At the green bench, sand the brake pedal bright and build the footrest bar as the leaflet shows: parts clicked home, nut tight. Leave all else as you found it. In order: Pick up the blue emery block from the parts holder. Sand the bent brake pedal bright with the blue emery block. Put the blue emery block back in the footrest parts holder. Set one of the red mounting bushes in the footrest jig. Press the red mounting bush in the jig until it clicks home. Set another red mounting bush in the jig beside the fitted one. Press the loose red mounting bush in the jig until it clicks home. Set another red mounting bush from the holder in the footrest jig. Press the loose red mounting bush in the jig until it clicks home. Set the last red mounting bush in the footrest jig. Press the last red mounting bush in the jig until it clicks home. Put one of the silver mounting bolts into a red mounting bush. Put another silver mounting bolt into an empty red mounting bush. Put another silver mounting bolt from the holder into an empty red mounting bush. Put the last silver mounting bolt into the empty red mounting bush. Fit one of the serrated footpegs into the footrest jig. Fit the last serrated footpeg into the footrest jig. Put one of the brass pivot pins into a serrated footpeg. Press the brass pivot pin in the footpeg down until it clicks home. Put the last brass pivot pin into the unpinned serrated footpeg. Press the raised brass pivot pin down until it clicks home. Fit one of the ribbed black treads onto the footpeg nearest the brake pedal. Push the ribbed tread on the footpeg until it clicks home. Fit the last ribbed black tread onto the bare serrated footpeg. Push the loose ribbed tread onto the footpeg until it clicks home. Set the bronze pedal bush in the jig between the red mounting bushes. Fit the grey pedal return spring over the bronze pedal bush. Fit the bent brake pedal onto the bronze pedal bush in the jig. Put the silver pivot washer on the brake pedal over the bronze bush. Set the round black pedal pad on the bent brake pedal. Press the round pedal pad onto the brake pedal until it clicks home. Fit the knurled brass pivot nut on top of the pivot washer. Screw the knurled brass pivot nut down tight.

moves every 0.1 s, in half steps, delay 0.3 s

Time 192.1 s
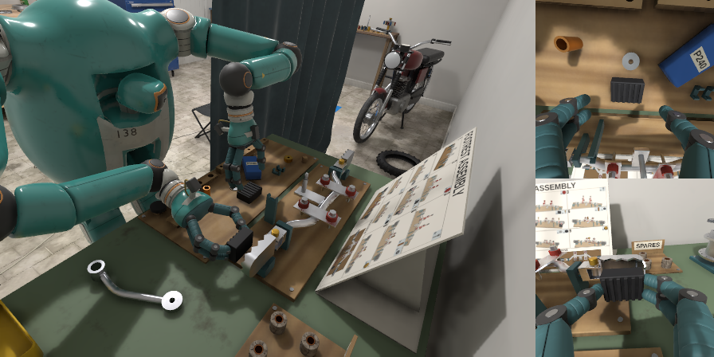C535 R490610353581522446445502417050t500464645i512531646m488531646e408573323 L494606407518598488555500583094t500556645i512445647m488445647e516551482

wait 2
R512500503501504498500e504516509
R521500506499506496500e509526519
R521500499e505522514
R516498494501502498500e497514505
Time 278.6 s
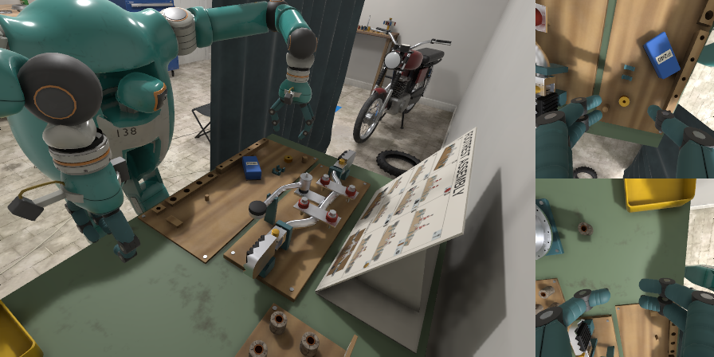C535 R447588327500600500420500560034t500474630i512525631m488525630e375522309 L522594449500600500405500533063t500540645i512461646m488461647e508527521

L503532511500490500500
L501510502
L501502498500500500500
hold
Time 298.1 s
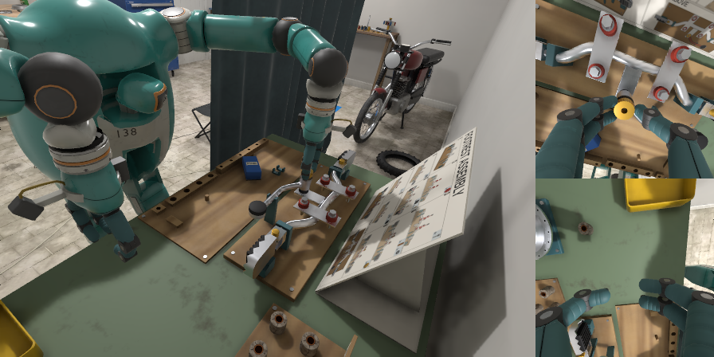C535 R447588327500600500420500560034t500474630i512525631m488525630e375522309 L528593396500600500453500412020t500520645i512482647m488483647e516535471

L498500501500610500500t500478490i500518493m500517493
L498500501501610498500e500498500
L498500499501610498500
L498500501500610500500
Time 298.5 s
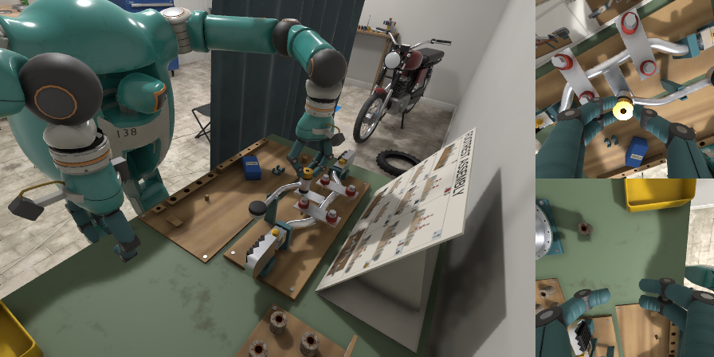C535 R447588327500600500420500560034t500474630i512525631m488525630e375522309 L528594397500600500406500465017t500518645i512483646m488483646e516535471

L498500501500610500500
L498500501500610500500
L498500501502610501500e500498500
L498500501502610501500
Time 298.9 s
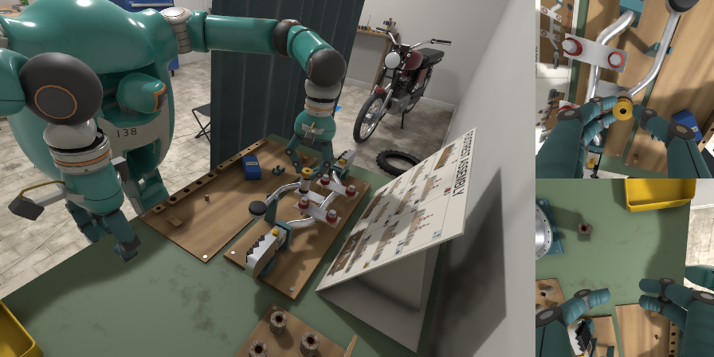C535 R447588327500600500420500560034t500474630i512525631m488525630e375522309 L528594397500600500416500554017t500517645i512483646m488483646e516536471

L498500499500610500500
L498500501500610500500
L498500501500610500500e500498500
L498500501502610501500
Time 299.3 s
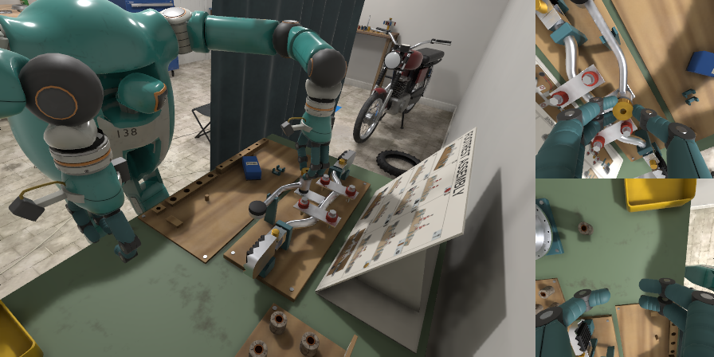C535 R447588327500600500420500560034t500474630i512525631m488525630e375523309 L529594397500600500483500599017t500517645i512483646m488483646e516536472

L498500501502610501500
L498500501500610500500
L498500501500610500500e500498500
L498500501500610500500
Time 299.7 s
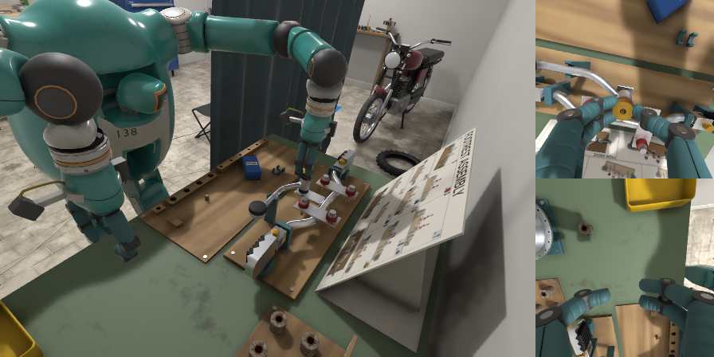C535 R447588327500600500420500560034t500474630i512525631m488525630e375522309 L529594397500600500561500579017t500517645i512483646m488483646e516537471

L498500501502610499500
L498500501502610499500
L498500501500610500500
L498500501500610500500e500498500
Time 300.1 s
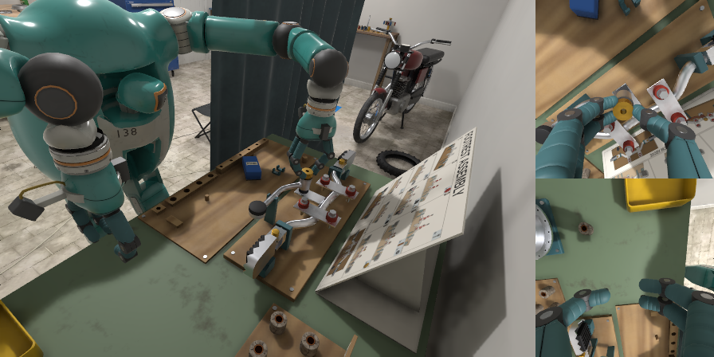C535 R447588327500600500420500560034t500474630i512525631m488525630e375522309 L529594397500600500600500509017t500518645i512483646m488483646e516537471

L498500501502610501500
L498500501502610501500
L499500502500602500500
L499500502500564500500
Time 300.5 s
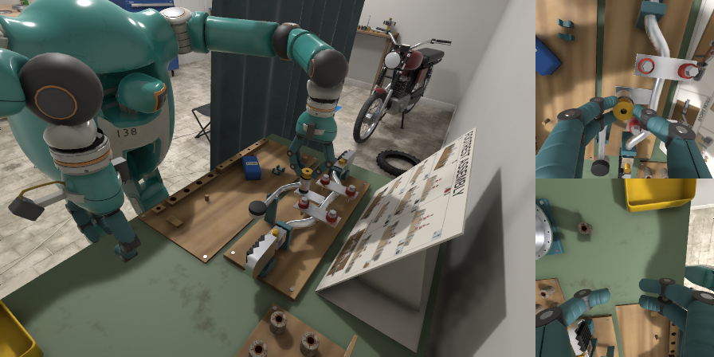C535 R447588327500600500420500560034t500474630i512525631m488525630e375522309 L529594396500600500574500432017t500518645i512483646m488483646e516537471

hold
hold
hold
L499498502t500489496i500509497m500509497
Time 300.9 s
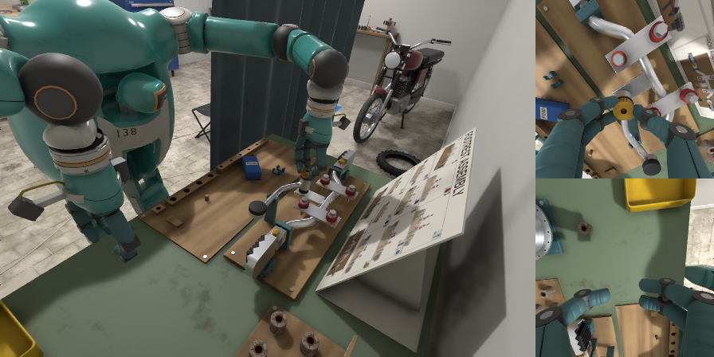C535 R447588327500600500420500560034t500474630i512525631m488525630e375522309 L529594396499600500533500406017t500518645i512483646m488483646e515538470

L499498502501492498500t500501500i500501500m500501500
L499498502500454500500t500501500i500499500m500498500e501492504
L501500502500412500500t500502500i500497500m500497500
L501502502500394500500t500502500i500496500m500496500
L501502502500392500500
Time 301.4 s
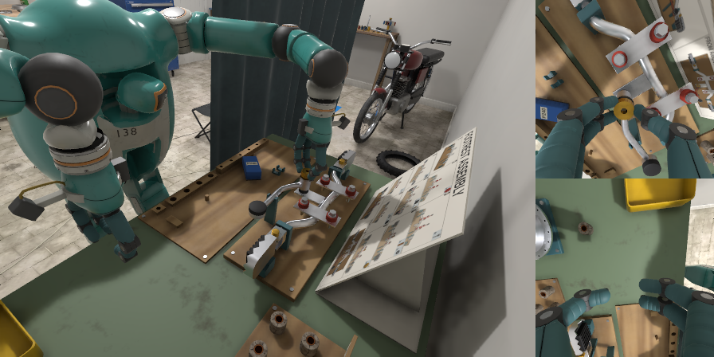C535 R447588327500600500420500560034t500474630i512525631m488525630e375522309 L529594397500600500546500411021t500521646i512483647m488482647e516537471

L501500502500390500500t500501499e501494502
L499498502500390500500
L498500501500390500500i500499500
L498500501500390500500
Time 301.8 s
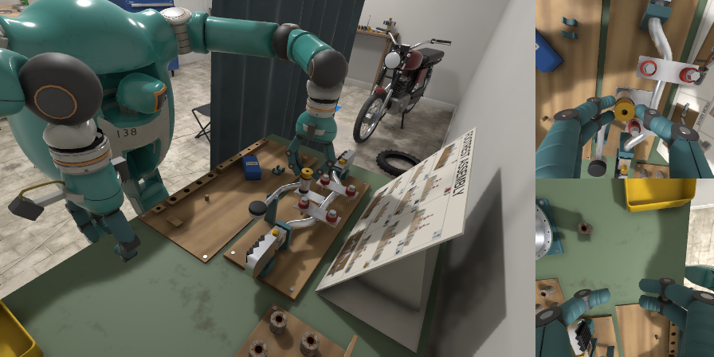C535 R447588327500600500420500560034t500474630i512525631m488525630e375523309 L529594397500600500596500472027t500523645i512479647m488479647e516537471

L498500501499390502500t500501501i500499500m500499500e499496502
L498500499498392501500
L500500500500390500500
L498502499500390500500
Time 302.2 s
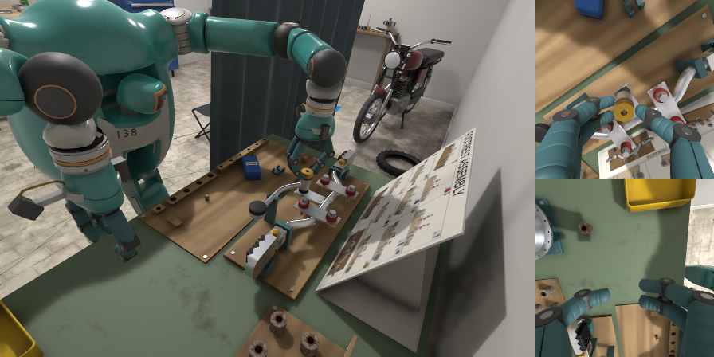C535 R447588327500600500420500560034t500474630i512525631m488525630e375523309 L529594397500600500590500543027t500523645i512478647m488478647e516537471

L498500499500392500500e498494499
L498500499500390500500
L500498500500390500500
L498502499499392502500
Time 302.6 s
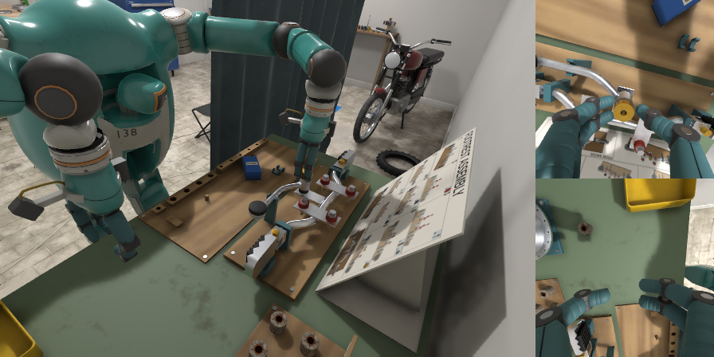C535 R447588327500600500420500560034t500474630i512525631m488525630e375523309 L528594397500600500519500598029t500524646i512478647m488478647e516537471

L501500498498392499500e500494500
L501500498500392500500
L501498498500390500500
L499500498500390500500
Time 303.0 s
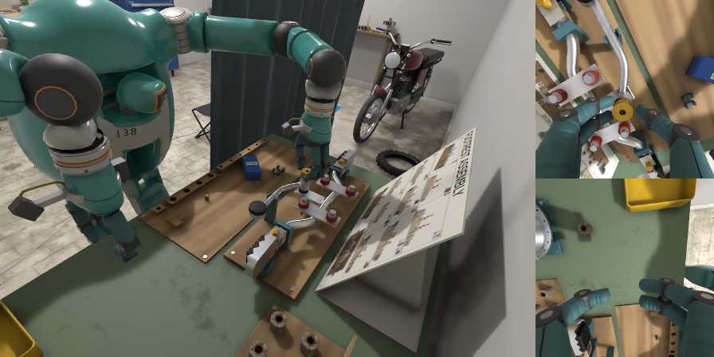C535 R447588327500600500420500560034t500474630i512525631m488525630e375522309 L528594397500600500449500586029t500524646i512478647m488478647e516537471

L501500498498390499500e502494501
L502500499498390499500
L502500501500390500500
L500498500499390502500e499494498
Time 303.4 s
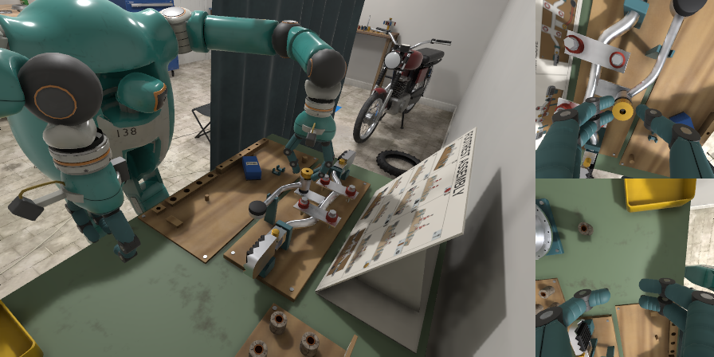C535 R447588327500600500420500560034t500474630i512525631m488525630e375522309 L528594397500600500401500511029t500524646i512478647m488478647e516535471

L501500498499392502500
L502500499500392500500
L502502501500390500500
L502500501500398500500e499494502
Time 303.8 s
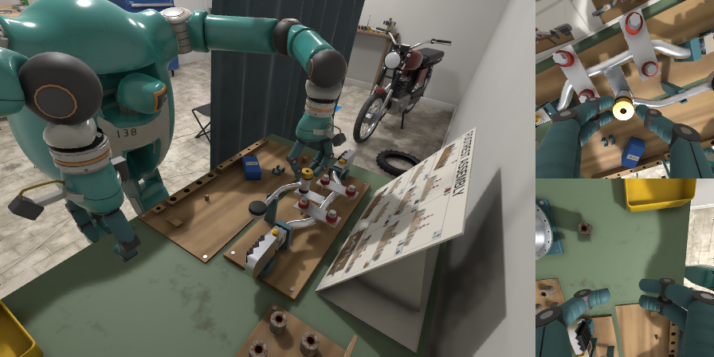C535 R447588327500600500420500560034t500474630i512525631m488525630e375522309 L528594396500600500425500434029t500524646i512478647m488478647e515534471

L499500502500436500500
L500500500500478500500
hold
hold
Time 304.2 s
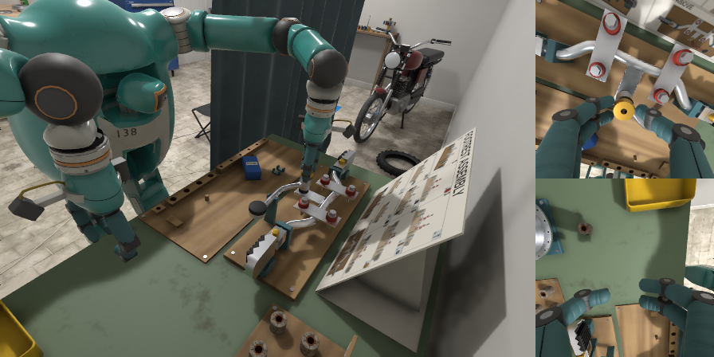C535 R447588327500600500420500560034t500474630i512525631m488525630e375522309 L529594396500600500480500402029t500524646i512478647m488478647e515534471

L500498500t500495500i500504500m500504500
Li500505500m500505500
Lt500494500i500505500m500505500
L500500500500508500500t500499500i500505500m500505500
L500502500500548500500i500501500m500502500
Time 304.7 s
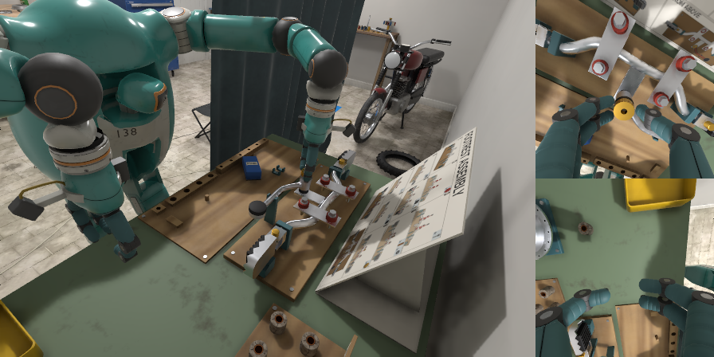C535 R447588327500600500420500560034t500474630i512525631m488525630e375522309 L529594396500600500484500401027t500523646i512479647m488478647e515534471

L498502499500594500500t500490496i500507497m500506497
L498502499500614500500t500480492i500513495m500512495
L498500499500616500500t500478490i500516493m500515494e499498502
L498500501500618500500i500516494
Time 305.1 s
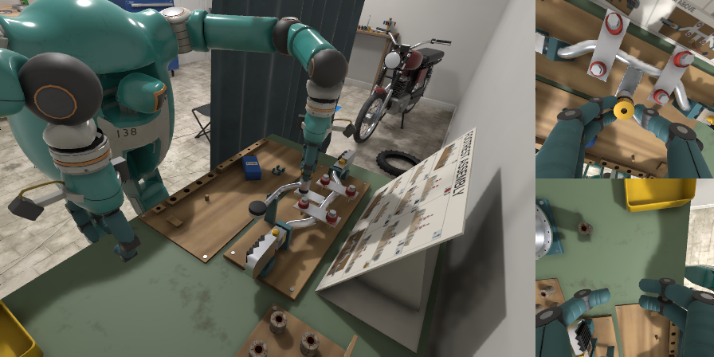C535 R447588327500600500420500560034t500474630i512525631m488525630e375522309 L529594397500600500460500408021t500521646i512482647m488483647e515535471

L498500501500618500500m500516494
L498500501500620500500t500479491
L498500501500618500500i500517494e501500502
L499500502500618500500t500479490i500517493
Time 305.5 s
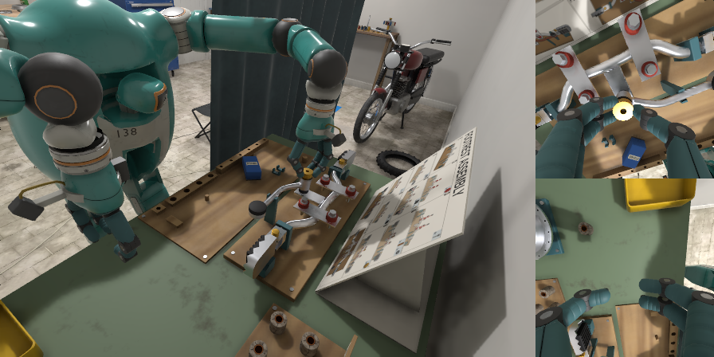C535 R447588327500600500420500560034t500474630i512525631m488525630e375522309 L528594396500600500404500472018t500518645i512483646m488483646e516535471

L499500502500618500500t500478490i500518493m500518493
L499500502500618500500
L499500502500620500500e499498502
L499500502500618500500
